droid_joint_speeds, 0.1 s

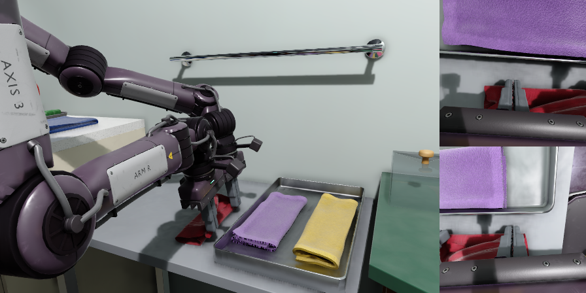R joints 1 5 -30 95 4 -84 93, 452 -68 769, 19 0 -98, -91 -38 -18, 2. L joints 53 -2 -51 30 -58 -41 -159, 595 5 755, 10 -14 -99, -94 -34 -4, 2. Torso joints 769. Base. Camera 49 -569 1104, 64 73 -25, 75 -66 -4

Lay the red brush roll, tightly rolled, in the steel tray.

[0.00, 0.00, 0.00, 0.00, 0.00, 0.00, 0.00, 0.96, 0.01, 0.05, 0.02, 0.13, -0.12, -0.05, 0.11, 0.96, 0.000, 0.000, 0.000, 0.00]
